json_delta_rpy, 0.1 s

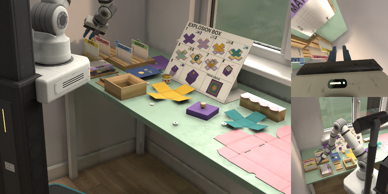R 552 186 150, 20 68 -71, -63 64 44, 20. Base. Camera -1118 -1030 713, 81 43 -40, 47 -88 3

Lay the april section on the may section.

{"arm": {"position": {"x": 11.1, "y": 1.5, "z": 1.9}, "rotation": {"roll": -3.1, "pitch": -1.5, "yaw": 3.0}}}
